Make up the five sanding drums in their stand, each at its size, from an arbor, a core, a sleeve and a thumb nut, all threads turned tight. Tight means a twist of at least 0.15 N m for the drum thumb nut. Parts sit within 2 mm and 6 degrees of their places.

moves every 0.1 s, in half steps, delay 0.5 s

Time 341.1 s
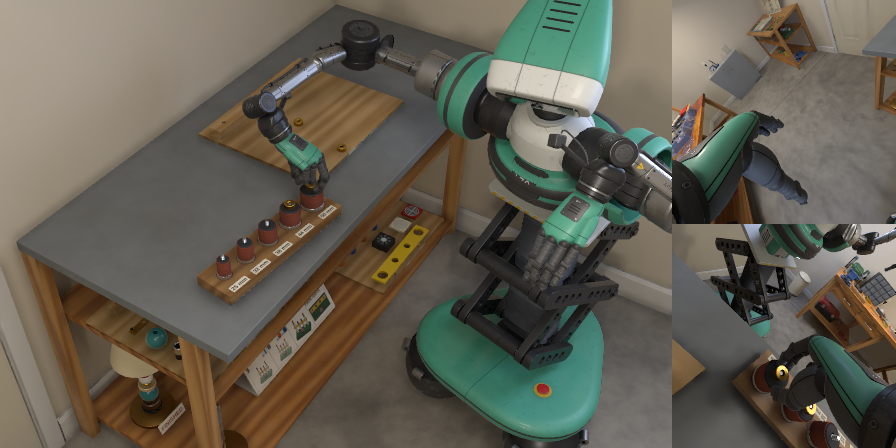C542 R486807628500600500594500466030t516525625i524571626m506570626r490540566l478539559e514755697 L596754514499600500571501570096t515512623i521394624m504394625r487393622l472396602e685750515

R482500541
R464500508
R460500473
R474500451
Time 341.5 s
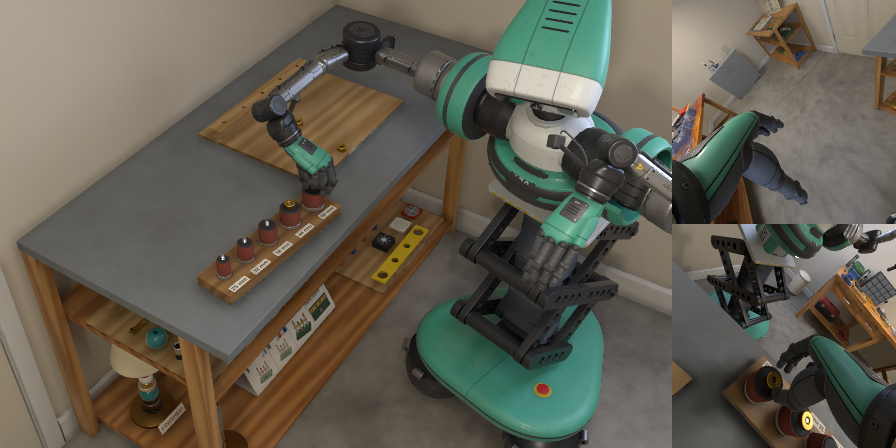C542 R491807628499600500594500466031t511522625i523568625m506568625r490540566l478539559e515756698 L596754514499600500571500570096t515512623i521394624m504394625r487393622l472396602e685750515

R493500445
R516500462m500495499
R536500492m500499499
R541500525
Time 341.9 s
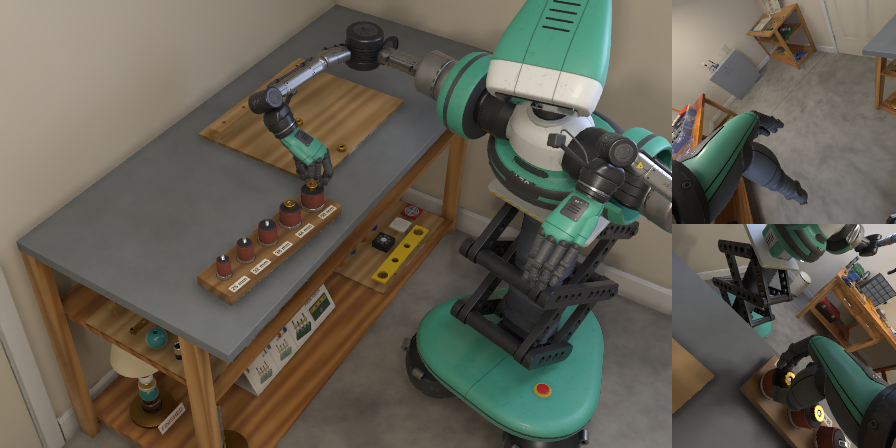C542 R487807633500600500594500466029t515525625i523568625m507570626r490540566l478539559e517759702 L596754514499600500571501570096t515512623i521394624m504394625r487393622l472396602e685750515

R527500550m500501500
R505500554
R482502541
R464500508
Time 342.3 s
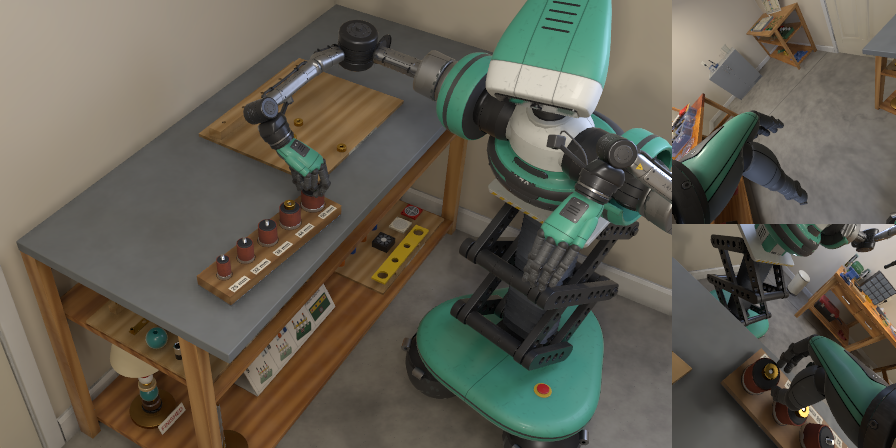C542 R488807625500600500594500466027t515525625i523568626m506568626r490540566l478539559e513754695 L596754513500600500571500570096t515512623i521394624m504394625r487393622l472396602e685750515

R460500473
R469500462
R482500477m499495499
R492500491m499493499
